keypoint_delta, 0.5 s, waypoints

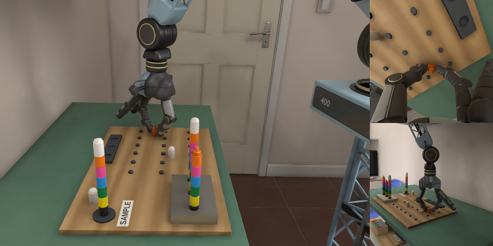R -77 384 876, -3 100 2, -78 -3 62, 18, tips 0 -22 176, 30 124 157, 0 20 178, -30 125 157. Camera 425, 1 39 92, 100 -3 0

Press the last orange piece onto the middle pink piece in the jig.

R500491498486500511515501489t500509497i500489509m500487496r500492506
